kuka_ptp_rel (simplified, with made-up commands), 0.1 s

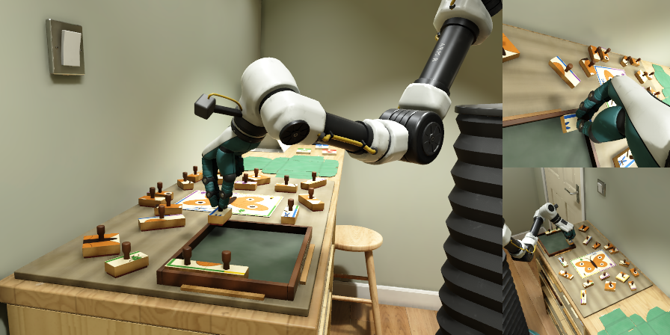R joints 28 1 76 -38 -101 81, 502 -348 80, 1 -2 -100, 1 -100 2, 2, tips 15 38 124, 23 52 125, 6 58 125, -10 43 56, -22 41 51. Torso joints 436. Base. Camera 900 265 277, -59 -78 -19, -80 60 1

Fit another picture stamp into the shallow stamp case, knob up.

PTP_REL {A1 -0.47, A2 -0.16, A3 0.43, A4 -0.50, A5 0.88, A6 -0.46}
GRIP(0.0)
